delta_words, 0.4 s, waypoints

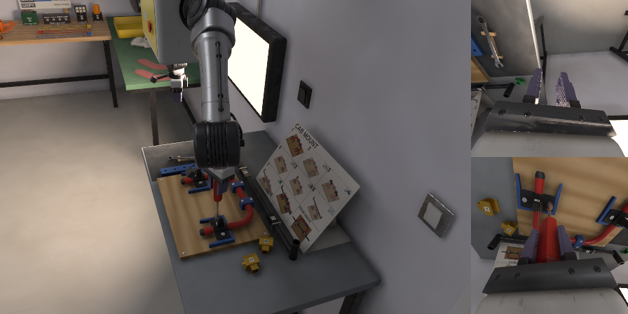R -10 802 942, 0 100 0, -66 0 75, 29. L -218 786 1530, 0 100 -1, -9 1 100, 28. Base. Camera 993, 3 58 81, 100 -6 0

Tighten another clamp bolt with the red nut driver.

R left 1 near 1 cw 53 close 29 L left 1 away 1 tipaway 0 B500500500
